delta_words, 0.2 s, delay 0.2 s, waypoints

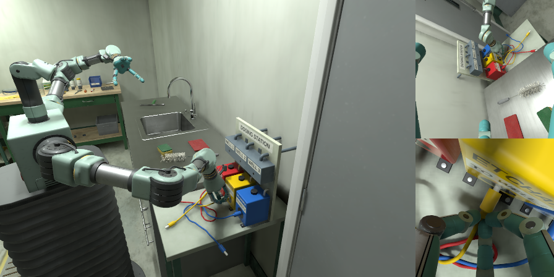R 42 682 817, 28 95 11, 36 1 -93, 3, tips 0 -14 146, 8 5 144, -4 3 148. L -404 188 1200, 57 38 -73, -81 43 -40, 142, tips 0 82 147, 71 -41 147, -71 -41 147. Base. Camera 1580, -1 42 91, 100 2 0

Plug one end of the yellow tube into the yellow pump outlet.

R right 0 tipright 1 close 3t500505498i498499499m509494494 L right 1 B500500500
